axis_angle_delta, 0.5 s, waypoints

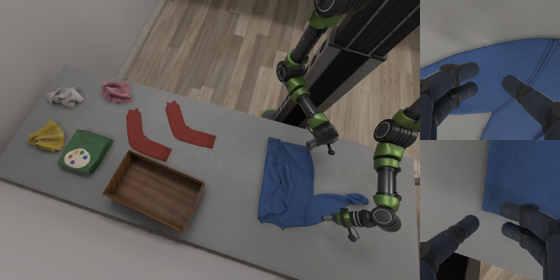R 290 33 851, 0 0 -100, 58 -82 0, 22, tips 0 -20 145, 12 19 146, -12 19 146. L 619 169 858, 0 -1 -100, 40 -92 1, 24, tips 0 21 146, 12 -20 147, -12 -20 147. Base. Camera 796 -367 1835, -32 -12 -94, -37 93 1

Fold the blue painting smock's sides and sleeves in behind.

right position: 0.1 -1.5 -5.0; rotation: -0.19 0.34 0.92 0.1; gripper: 2.2; thumb: 0.0 0.0 0.0; index: 0.0 0.0 0.0; middle: 0.0 0.0 0.0
left position: 0.8 -0.3 -5.5; rotation: 0.14 0.01 0.99 3.7; gripper: 2.4; thumb: 0.0 0.0 0.0; index: 0.0 0.0 0.0; middle: 0.0 -0.1 0.0
base: 0.0 0.0 0.0
